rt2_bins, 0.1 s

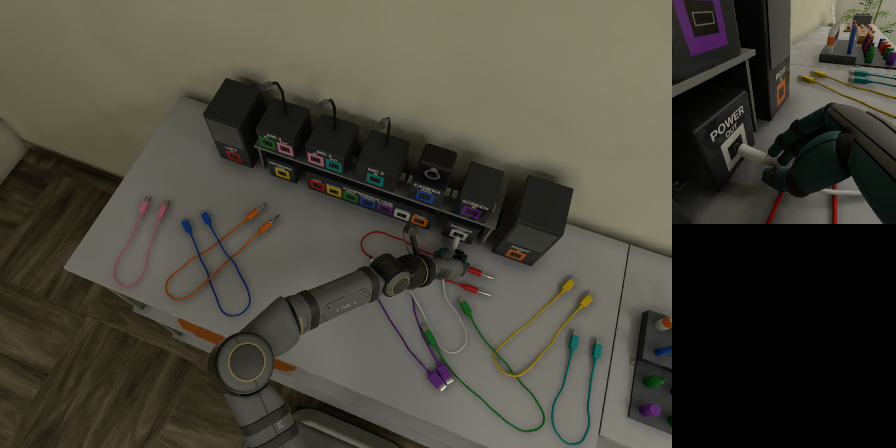R 608 -69 27, 70 0 -71, 0 -100 0, 11, tips 13 27 104, 20 50 105, 5 51 105. Base. Camera 164 9 1000, 39 17 -91, 37 -93 -1

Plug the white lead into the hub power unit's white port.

0 128 128 128 128 128 128 246 128 129 128 128 127 128 128 127 128 128 128 128
